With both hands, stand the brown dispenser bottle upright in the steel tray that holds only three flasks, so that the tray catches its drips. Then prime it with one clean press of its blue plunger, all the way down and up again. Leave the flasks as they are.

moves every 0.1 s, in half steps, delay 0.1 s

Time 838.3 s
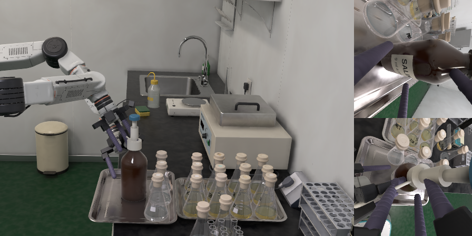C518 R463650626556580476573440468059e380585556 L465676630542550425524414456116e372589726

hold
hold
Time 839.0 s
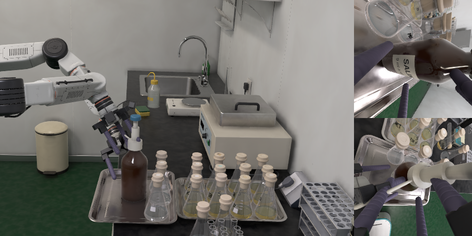C518 R463651626555580476573440468080e380586557 L465677630542550425524413456116e372590727

R496496502 L496498502
R496494502 L496498504
hold
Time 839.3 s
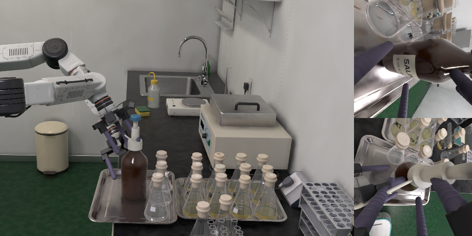C518 R463651626555580476573440468080e380586557 L465677630542550425525414456116e372590727

hold
hold
R486478505 L496498502
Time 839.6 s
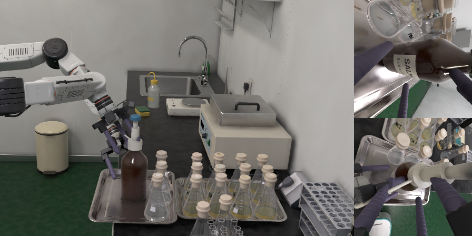C518 R463651626555580476573440468080e380586557 L465677630542550425524413456116e371590727

R476454509500500500460 L492496508
R475424511500500500460 L483494523
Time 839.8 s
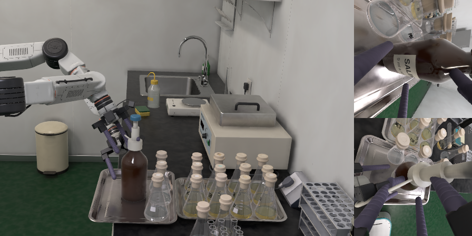C518 R462649627555580476573440468080e379585557 L465677630542550425525414456116e371590727

R480406509500498502460 L476492539
R492398506502494508462 L469492560
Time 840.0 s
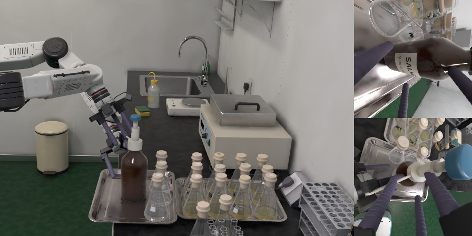C518 R460641628555580476573440468056e378580556 L463676632542550425525414456116e371589730

R508398500505492512500 L461492574
R522408493505488516500 L454492582
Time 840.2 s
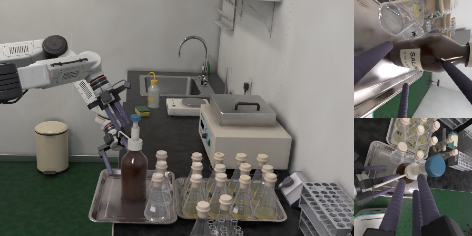C518 R459630628554582478576442469022e377575556 L460676639543550425524413456116e368588737

R529420489505486518500 L450490586
R533440486507488516500 L450490586
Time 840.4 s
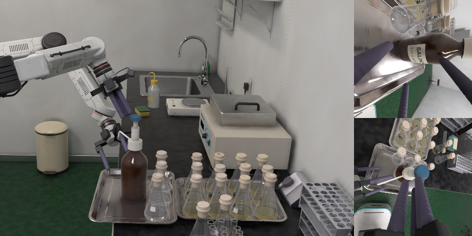C518 R461620628549585482580447472018e376571557 L455675648543550425524413456116e364586746

R537460484507490514500 L452492582
R535486482502492508500 L461492568
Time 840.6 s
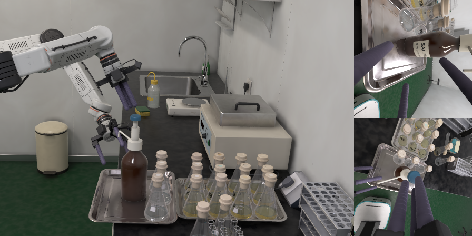C518 R465613626544589486585453475018e375569559 L450674657543550425524413456116e359584755

R529506485500496504500 L470494551
R520520489 L483496527
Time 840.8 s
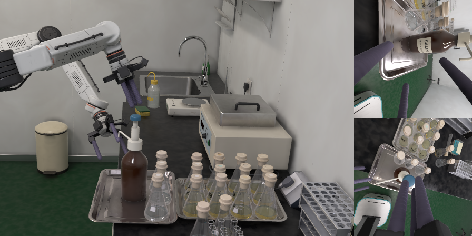C518 R470611625541590489587457477018e376569561 L445673665543550425524413457116e354583761

R510524494 L492498510
R500526496 L498498500500502500500
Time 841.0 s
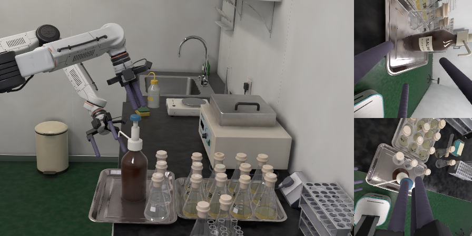C518 R472613624540591489588458477018e377570562 L443673669543550425524413456116e352582764

R496524498 L498498498
R496522498
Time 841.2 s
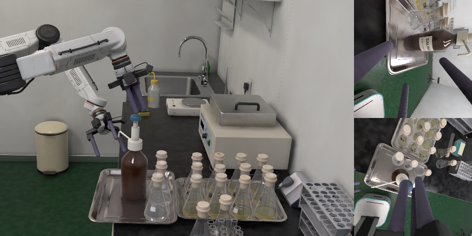C518 R473616623540591489588458477018e377572561 L443673669542550424524413456116e352582764

R498522498
R498530500
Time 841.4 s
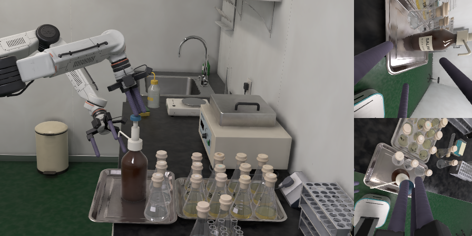C518 R472618623541591489588458477017e378573560 L443673669542550424524413456116e352582764

R498532500
R498534500
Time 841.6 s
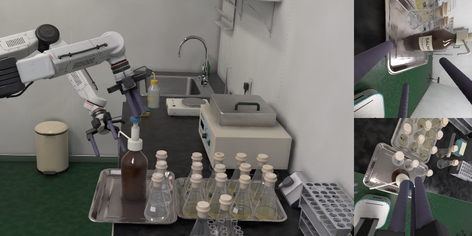C518 R472620623541590489587457477017e378574560 L443673669542550424524413456116e352582764

R500534498
R500534498
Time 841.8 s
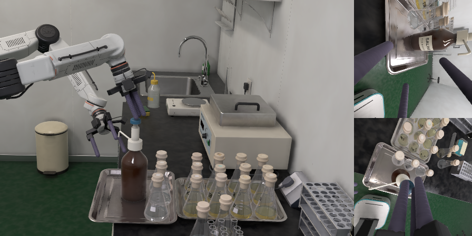C518 R472621623541590489587457477017e378575560 L443673669542550424524413456116e352582764

R500536498
R500538498
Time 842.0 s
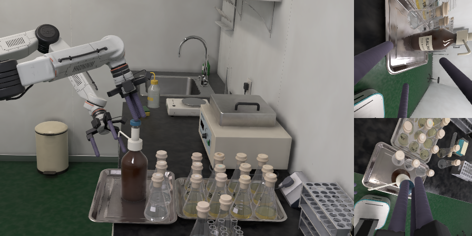C518 R472623623541590489587457477017e378575560 L443673669542550424524413456116e352582764

R500538498
R500538498500500502500
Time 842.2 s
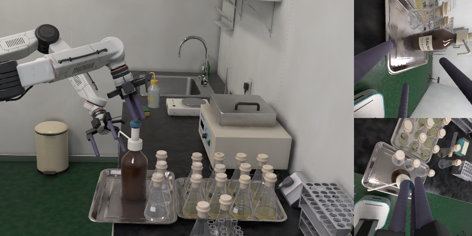C518 R472624623541590489587457477016e378576559 L443673669542550424524413456116e352582763

R500538498
R500536498
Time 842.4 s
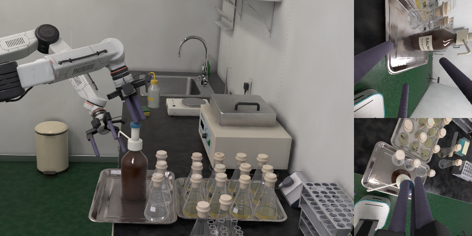C518 R472625623542590489587457477016e378577559 L443673669542550424524413456116e352582763

hold
hold
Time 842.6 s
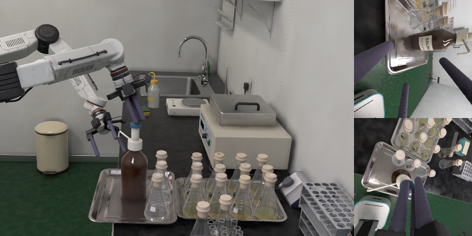C518 R472625623542590489587457477016e378577559 L443673669542550424524413456116e353582763

hold
hold
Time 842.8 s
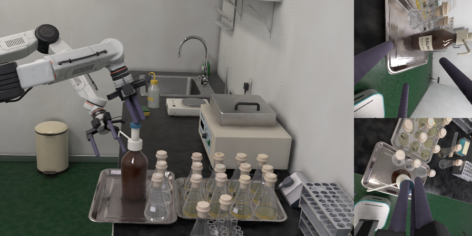C518 R472625623542590489587457477016e378577559 L443673669542550424524413456116e353582763

L504500498
hold
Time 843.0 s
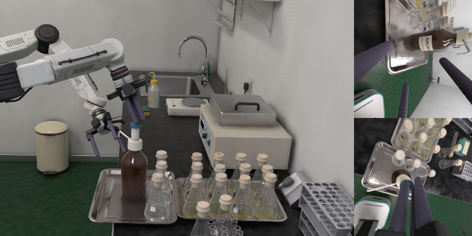C518 R472625623542590489587457477016e378577559 L443673669542550424524413456116e353582763

L502500498
L502500498
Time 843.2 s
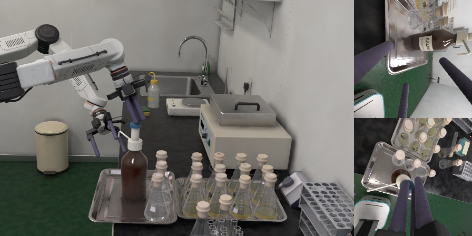C518 R472625623542590489587457477016e378577559 L443673669542550424524413456116e353582763

hold
hold
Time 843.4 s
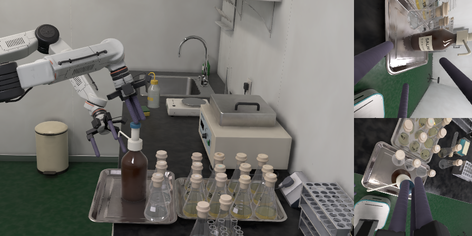C518 R472625623542590489587457477016e378577559 L443673669542550424524413456116e353582763

hold
R500522498
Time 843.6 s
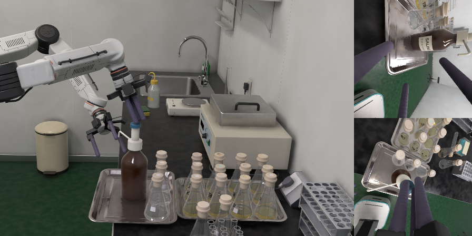C518 R472625623542590489587457477016e378577559 L443673669542550424524413456116e353582763

R500508498
R500490500
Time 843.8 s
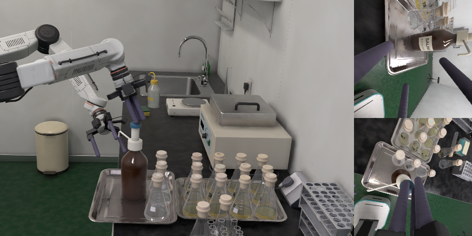C518 R472624623541590489587457477016e378577559 L443673669542550424524413456116e353582763

R500476500
R498462500
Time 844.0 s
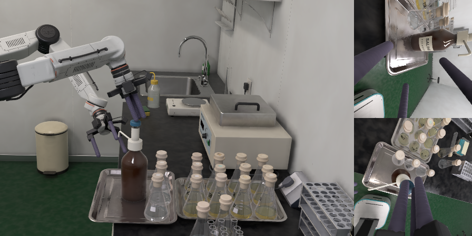C518 R472622623541591489588458477017e378575560 L444673669542550424524413456116e353582763

R498454500
R492450498
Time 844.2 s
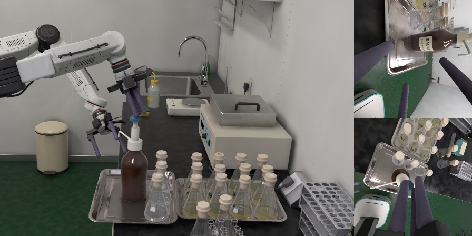C518 R473617623540591489588458477018e378573561 L444673669542550424524413456116e353582763

R484448497
R476458495
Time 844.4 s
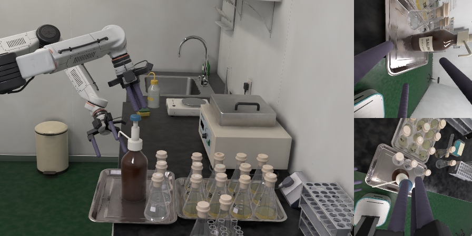C518 R472612623540591489588458477018e377570562 L444673669542550424524413456116e353582763

R470468493500500498540
R461472490500500500540
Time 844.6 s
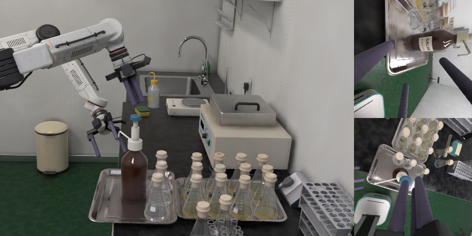C518 R470608623541591489588458477018e375567561 L444673669542550424524413456116e352582763

R449472488500500500540
R435474487500500500540
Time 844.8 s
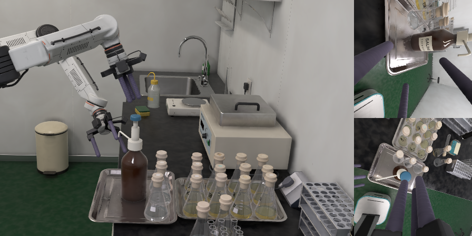C518 R466605622541591489588458477032e374566558 L444673669542550424524413456116e352582763

R425478486500500502540
R427482485500500502540
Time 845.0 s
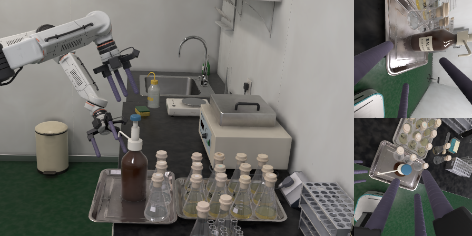C518 R459602620541590489588457477058e371564553 L444673669542550424524413456116e353582763

R433488487500500500540
R449492490500500500531
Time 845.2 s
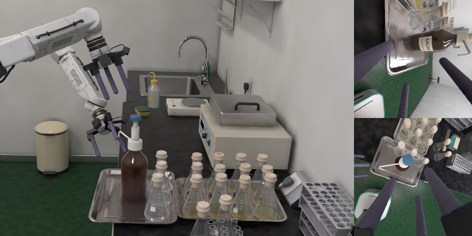C518 R451600619541590489588457477085e368562548 L444673669542550424524413456116e353582763

R464496494
R480498497
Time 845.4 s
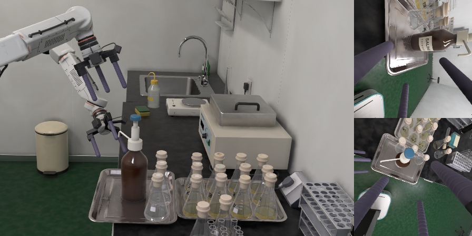C518 R445599617542590489587457478116e365562544 L444673669542550424524413456116e353582763

hold
hold
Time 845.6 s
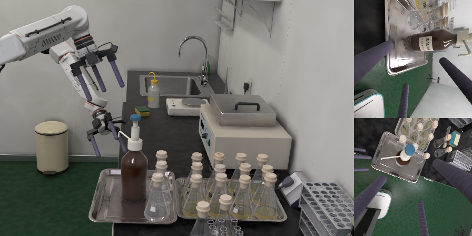C518 R443599617542590489587457477116e364561543 L444673669542550424524413456116e353582763

hold
hold
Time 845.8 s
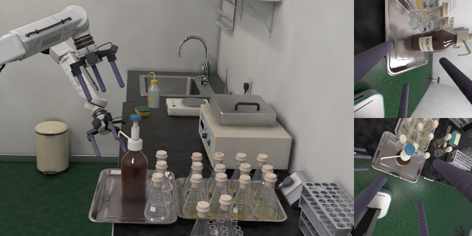C518 R443599617541590489588457477116e364561543 L444673669542550424524413456116e353582763

hold
R496500498
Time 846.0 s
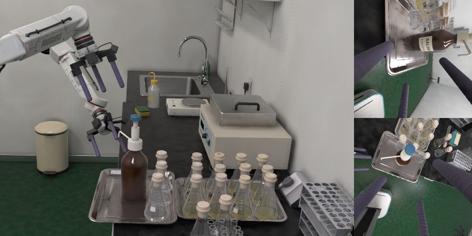C518 R443599617541590489588457477116e364561543 L444673669542550424524413456116e353582763

hold
hold
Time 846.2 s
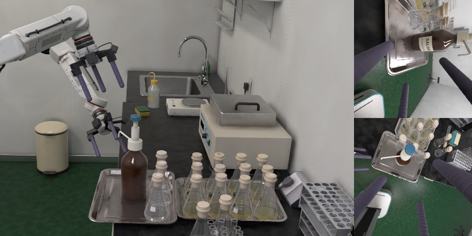C518 R443599617541590489588457477116e364561543 L444673669542550424524413456116e353582763

hold
hold
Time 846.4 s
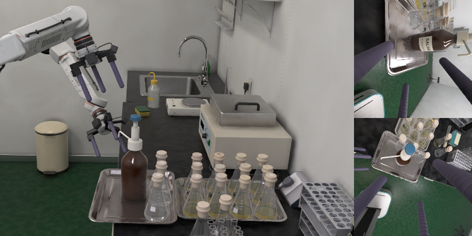C518 R443599617541590489588457477116e364561543 L444673669542550424524413456116e353582763

hold
hold
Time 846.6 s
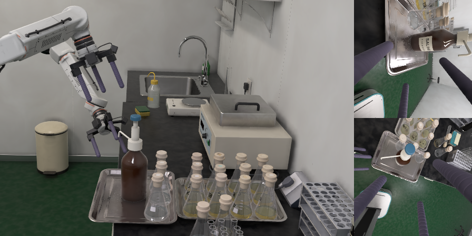C518 R443599617541590489588457477116e364562543 L444673669542550424524413456116e353582763

hold
hold
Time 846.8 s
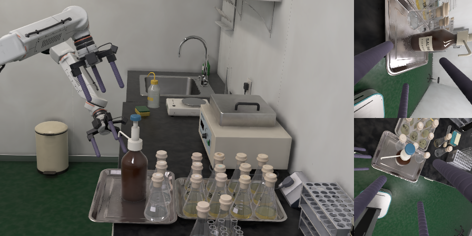C518 R443599617541590489588457477116e364562543 L444673669542550424524413456116e353582763

hold
hold
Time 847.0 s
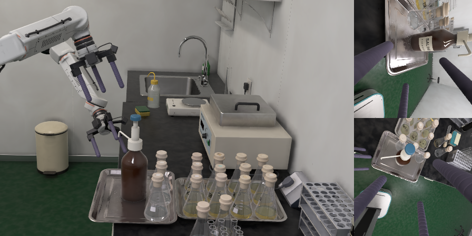C518 R443599617541590489588457477116e364562543 L444673669542550424524413456116e353582763

hold
hold
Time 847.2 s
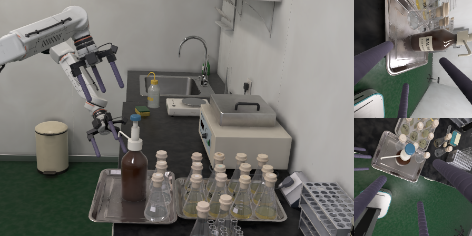C518 R443599617541590489588457477116e364562543 L444673669542550424524413456116e353582763

hold
hold
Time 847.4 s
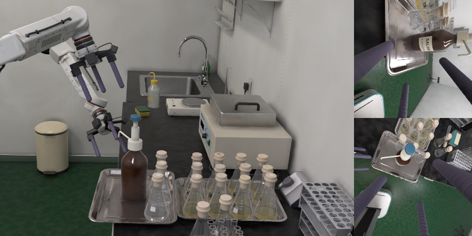C518 R443599617541590489588457477116e364562543 L444673669542550424524413456116e353582763

hold
hold
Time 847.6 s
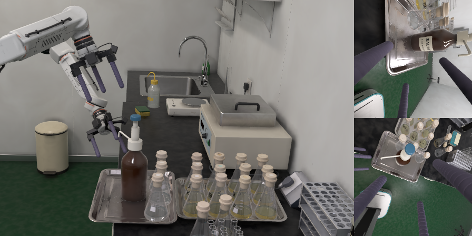C518 R443599617541590489588457477116e364562543 L444673669542550424524413456116e353582763

hold
hold
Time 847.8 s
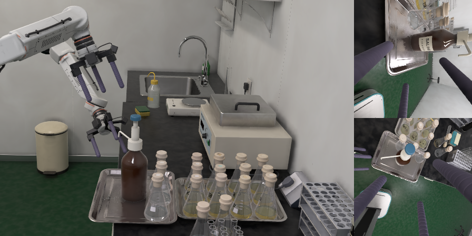C518 R443599617541590489588457477116e364562543 L444673669542550424524413456116e353582763

hold
hold
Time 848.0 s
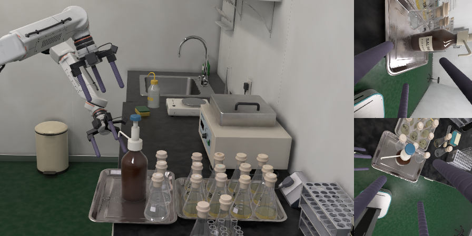C518 R443599617541590489588457477116e364562543 L444673669542550424524413456116e353582763

hold
hold
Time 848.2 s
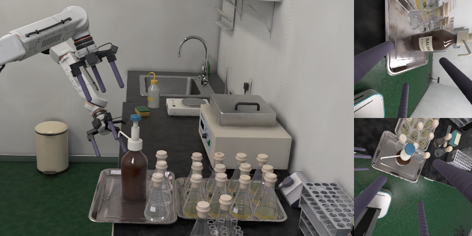C518 R443599617541590489588457477116e364562543 L444673669542550424524413456116e353582763

done
